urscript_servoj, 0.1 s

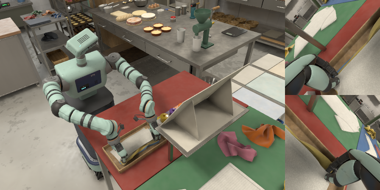R joints 109 35 -96 52 -109 67 -154, 726 -112 873, -14 0 -99, 99 -1 -14, 0, tips 13 34 104, 18 45 105, 3 46 104. L joints 89 27 -45 51 76 -92 63, 726 103 872, -14 0 -99, -99 1 14, 0, tips 14 -37 102, 18 -48 104, 3 -44 104. Torso joints 153. Base. Camera 1368 -371 1828, -66 43 -62, 59 80 -7
servoj([1.8937, 0.6168, -1.6811, 0.9086, -1.8965, 1.1638, -2.6791]) # right
rq_move(255) # right
set_thumb([0.013, 0.034, 0.104]) # right
set_index([0.018, 0.045, 0.105]) # right
set_middle([0.003, 0.046, 0.104]) # right
servoj([1.5571, 0.4775, -0.7936, 0.8905, 1.3189, -1.6041, 1.0933]) # left
rq_move(255) # left
set_thumb([0.014, -0.037, 0.102]) # left
set_index([0.018, -0.048, 0.104]) # left
set_middle([0.003, -0.044, 0.104]) # left
set_torso([0.153])
set_base([0.000, 0.000, 0.0000])

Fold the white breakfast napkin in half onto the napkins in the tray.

servoj([1.8842, 0.5983, -1.6780, 0.8716, -1.8923, 1.1556, -2.6950]) # right
set_thumb([0.014, 0.042, 0.101]) # right
set_index([0.018, 0.039, 0.103]) # right
set_middle([0.003, 0.044, 0.103]) # right
servoj([1.5650, 0.4634, -0.7958, 0.8535, 1.3061, -1.5774, 1.0697]) # left
set_thumb([0.014, -0.041, 0.101]) # left
set_index([0.017, -0.044, 0.103]) # left
set_middle([0.003, -0.043, 0.104]) # left
